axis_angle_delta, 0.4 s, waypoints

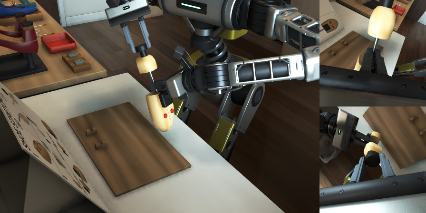R 364 24 1030, -3 40 -92, 69 -66 -31, 32. L 360 73 925, 8 -91 -40, -100 -9 0, 7. Base. Camera 1029 693 1418, -63 -57 -53, -67 74 0

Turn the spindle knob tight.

right position: 0.0 0.0 0.0; rotation: -0.02 0.39 -0.92 45.4; gripper: 2.2
left position: 0.0 0.0 0.1; rotation: 0.53 0.58 0.62 0.1; gripper: 0.0
base: 0.0 0.0 0.0
